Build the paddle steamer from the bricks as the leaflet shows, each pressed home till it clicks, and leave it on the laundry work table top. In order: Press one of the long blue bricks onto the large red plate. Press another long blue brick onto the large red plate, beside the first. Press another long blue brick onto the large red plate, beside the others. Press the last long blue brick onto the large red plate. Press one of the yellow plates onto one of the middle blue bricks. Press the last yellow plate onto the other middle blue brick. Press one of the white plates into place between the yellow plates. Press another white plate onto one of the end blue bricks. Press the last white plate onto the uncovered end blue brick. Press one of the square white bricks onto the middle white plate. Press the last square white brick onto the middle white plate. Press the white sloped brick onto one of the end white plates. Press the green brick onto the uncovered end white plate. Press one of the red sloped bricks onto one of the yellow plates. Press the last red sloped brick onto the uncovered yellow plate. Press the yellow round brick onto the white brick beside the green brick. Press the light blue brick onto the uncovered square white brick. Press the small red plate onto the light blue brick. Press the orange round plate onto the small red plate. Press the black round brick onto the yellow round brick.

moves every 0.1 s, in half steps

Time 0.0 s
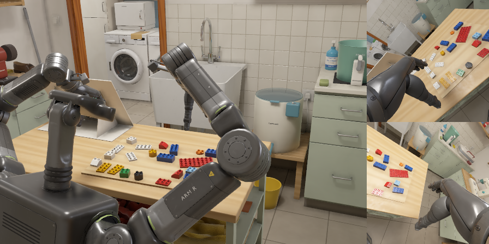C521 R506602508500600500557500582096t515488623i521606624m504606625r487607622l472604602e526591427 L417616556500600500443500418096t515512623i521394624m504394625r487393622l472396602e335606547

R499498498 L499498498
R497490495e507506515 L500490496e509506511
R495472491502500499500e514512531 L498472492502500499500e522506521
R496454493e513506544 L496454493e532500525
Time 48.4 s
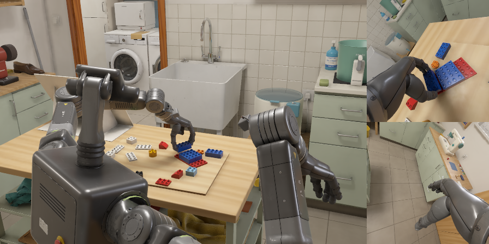C521 R556615421500600500587500549096t515488623i521606624m504606625r487607622l472604602e532621352 L493659592500600497419499441057t515490625i524418625m507418625r490458556l478458551e393607576

hold
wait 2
L500504498
L500512498502498502500
L500518498
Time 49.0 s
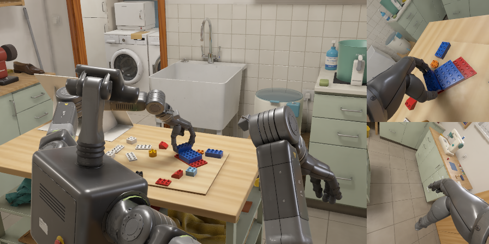C521 R556615421500600500587500549096t515488623i521606624m504606625r487607622l472604602e532621352 L493660591499600498420498441057t515490625i524418625m507418625r490458556l478458551e394608576

L500516498500500500500
L498514498
L498510498
hold
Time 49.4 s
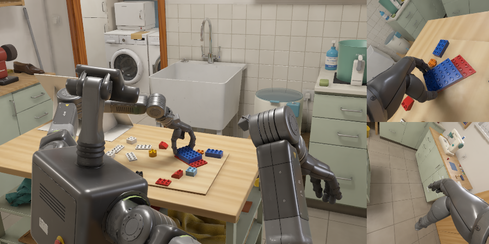C521 R556615421500600500587500549096t515488623i521606624m504606625r487607622l472604602e532621352 L493663591500600498419499441057t515490625i524418625m507418625r490458556l478458551e394609576

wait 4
L498502500
L498504500t503463491i499519497m499520495r499499500
L498502500t501487499i500506500m500507499r500499500
L498498500t500501500i500499500m500499500r500501500
Lt500501500i500499500m500499500r500501500
L498498498t500501500i500498500m500498500
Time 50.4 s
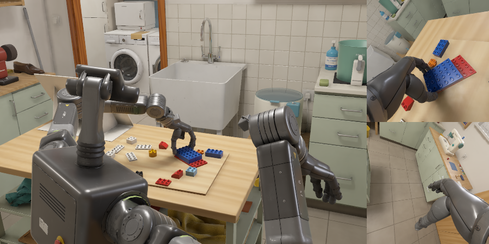C521 R556615421500600500587500549096t515488623i521606624m504606625r487607622l472604602e532621352 L493663591500600498419499441061t515493625i524417625m507417625r490458556l478458551e394609576

L498496498t500501500i500498500m500498500
L498492500502500498500t500504500i499494500m500494500r500500501l500501501
L498482498509500491500t500506500i500492500m500492500r500502503
L496474496515500484500t500503500i500495500m500495500r500501506l501502505
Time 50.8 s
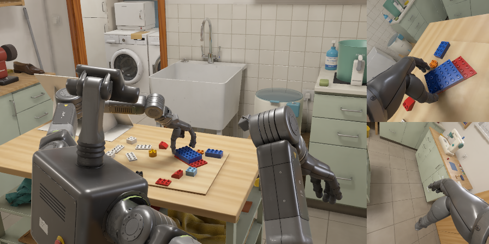C521 R557615421500600500587500549096t515488623i521606624m504606625r487607622l472604602e532621352 L493661591504600502419504441074t515498625i524409626m507409625r490460558l478459552e393609576

L496472496511500487500i500499500m499500500l501501504e481496496
L500474500t500498500i500502500r500500503e496490496
L515484511r500500502l500501503e518490500
L530494521r500500502e534492503
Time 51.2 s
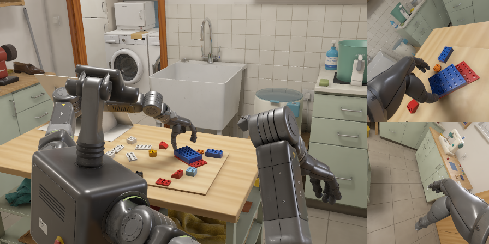C521 R556615420500600500587500549096t515488623i521606624m504606625r487607622l472604602e532622352 L495657592508600506420510441071t515497625i524410625m506410625r490460563l479461557e391608576

L537498528r500500502l500501502
L535502527r500500502l500500502
L520500516r500500502
hold
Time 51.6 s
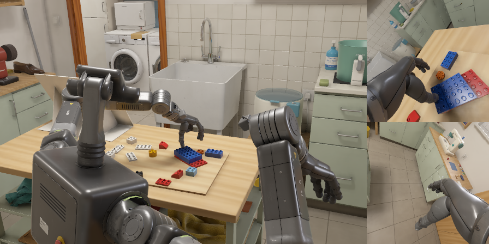C521 R557615421500600500587500549096t515488623i521606624m504606625r487607622l472604602e532622353 L501658597507600505420509441071t515496625i524410625m506410625r490460566l478461559e399607576

L498498498
L498498498
hold
hold
L498506500
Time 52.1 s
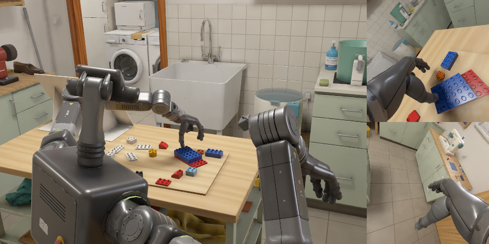C521 R557615421500600500587500549096t515488623i521606624m504606625r487607622l472604602e532622353 L501658597508600505420509441071t515496625i524410625m506410625r490460566l478461559e399607576

L498520500
L498530498
L498534498
L496540500
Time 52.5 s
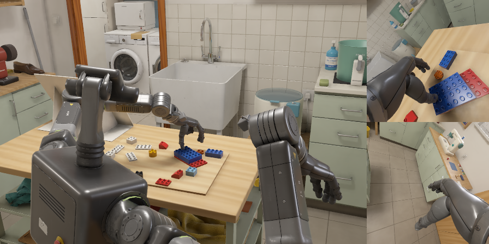C521 R556615420500600501587500549096t515488623i521606624m504606625r487607622l472604602e532621353 L502660596508600505420510441071t513496624i524410625m506410625r490460566l478461559e399608577

Lt502499500
L494536505
L494536505t504500501
L494536505
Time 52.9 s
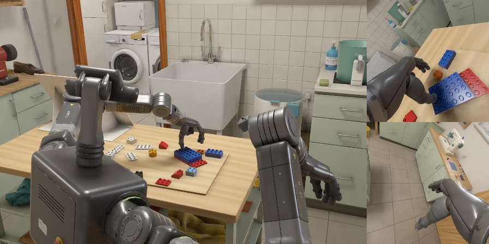C521 R556615420500600501587500549096t515488623i521606624m504606625r487607622l472604602e532622353 L502661596507600504419508441070t512495624i524410625m506410625r490460566l478461559e400609577

Lt505501501
hold
Lt506501501
hold
L496530504t506501501
L496520504t507502501
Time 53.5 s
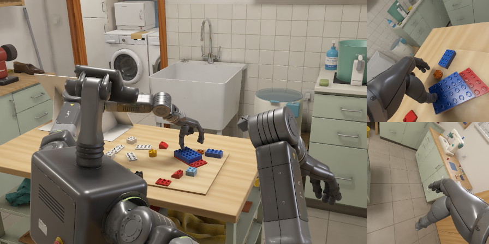C521 R556615420500600501587500549096t515488623i521606624m504606625r487607622l472604602e532622353 L501661596506600504419507441069t513495624i524410625m506410625r490460566l478461559e400608577

L496512504
L496508502
L496502500
L498496498
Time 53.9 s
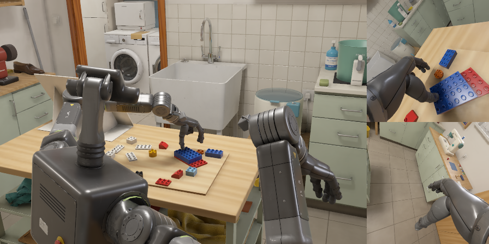C521 R556615421500600500587500549096t515488623i521606624m504606625r487607622l472604602e532622353 L501660597507600505420508441071t517496625i524410625m506410625r490460566l478461559e399609577

L500486498502502498500t504503500i500499500m500499500
L504476498502508498500t501502500
L514476495500518500500t497501500
L525484491498532502500t496499500
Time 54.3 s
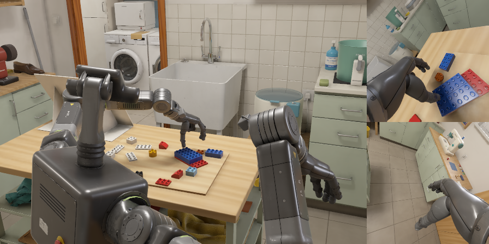C521 R556615421500600500587500549096t515488623i521606624m504606625r487607622l472604602e532621353 L504656596507600504414508449074t518498625i524410626m506410625r490460566l478461559e400608576

L537492486498546504500t496499499
L545498483498558504500e542510502
L546500481498566504500e559516502
L546498481500568504500e566520499
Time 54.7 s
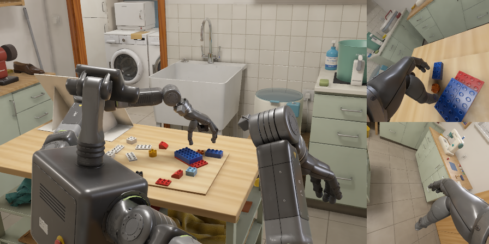C521 R556615421500600500587500549096t515488623i521606624m504606625r487607622l472604602e532621352 L513656592504600500401504490073t515497624i524410625m506410625r490460566l478461559e409610577

L544500481500564504500
L543500484500558504500
L535506484500548504500
L527514487502540504500
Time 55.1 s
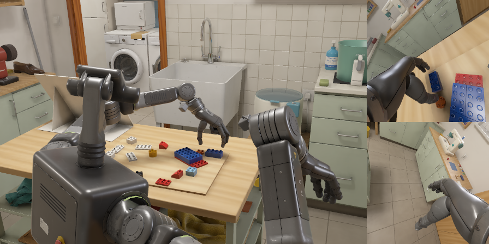C521 R557615421500600500587500549096t515488623i521606624m504606625r487607622l472604602e532622353 L522657589501600499404501529073t515497624i524410625m506410625r490460566l478461559e425615575

L515518492502526502500
L506518497500512500500
L498514500500504500500
hold
